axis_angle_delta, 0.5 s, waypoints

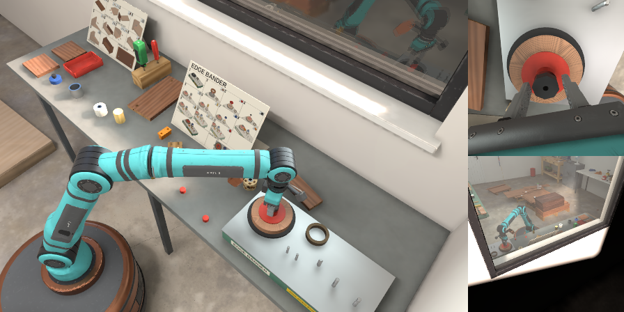R 576 -658 134, 0 0 -100, -96 -27 0, 53. Base. Camera -23 -933 1175, 51 38 -77, 62 -79 2

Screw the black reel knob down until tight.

position: 0.0 0.0 -0.1; rotation: 0.60 0.38 -0.71 0.1; gripper: 0.7
base: 0.0 0.0 0.0
